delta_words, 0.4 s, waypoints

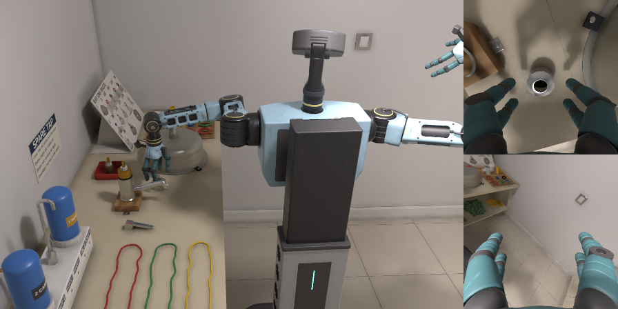R 731 456 1481, -34 53 77, 69 -42 59, 112, tips 19 -66 131, 19 66 131, -19 66 131, -19 -66 131. L -297 918 1477, 1 100 0, 40 0 92, 75, tips 19 46 131, 19 -46 131, -19 -45 131, -19 45 131. Base. Camera 1808, 0 49 87, 100 0 0

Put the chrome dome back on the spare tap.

R right 0 L right 1 down 25 near 1 cw 1 close 11t500495500i500506500m500505500r500495500 B500500500
